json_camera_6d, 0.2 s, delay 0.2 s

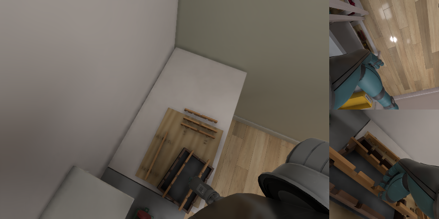R 163 391 790, 13 23 96, -80 -55 24, 6, tips 15 35 125, 23 56 125, 6 57 125, -10 42 58. L 178 797 560, -24 97 -4, 7 -2 -100, 96, tips 15 12 123, 21 -106 124, 4 -106 125, -13 -107 122. Base. Head -35 69. Camera 970, 0 -37 -93
{"right": {"position": [0.163, 0.391, 0.790], "rotation": [-0.589, 0.800, -0.116, -0.798, -0.552, 0.241], "gripper": 0.006, "thumb": [0.015, 0.035, 0.125], "index": [0.023, 0.056, 0.125], "middle": [0.006, 0.057, 0.125], "ring": [-0.010, 0.042, 0.058]}, "left": {"position": [0.178, 0.797, 0.560], "rotation": [0.968, 0.242, 0.067, 0.075, -0.024, -0.997], "gripper": 0.096, "thumb": [0.015, 0.012, 0.123], "index": [0.021, -0.106, 0.124], "middle": [0.004, -0.106, 0.125], "ring": [-0.013, -0.107, 0.122]}, "base": [0.000, 0.000, 0.000], "head": [-0.607, 1.197]}

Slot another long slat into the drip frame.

{"right": {"position": [0.163, 0.393, 0.794], "rotation": [-0.589, 0.800, -0.116, -0.798, -0.552, 0.242], "gripper": 0.000, "thumb": [0.016, 0.043, 0.123], "index": [0.023, 0.053, 0.125], "middle": [0.006, 0.053, 0.124], "ring": [-0.010, 0.042, 0.058]}, "left": {"position": [0.178, 0.797, 0.560], "rotation": [0.968, 0.242, 0.067, 0.075, -0.024, -0.997], "gripper": 0.096, "thumb": [0.015, 0.012, 0.123], "index": [0.021, -0.106, 0.124], "middle": [0.004, -0.106, 0.125], "ring": [-0.013, -0.107, 0.122]}, "base": [0.000, 0.000, 0.000], "head": [-0.605, 1.197]}
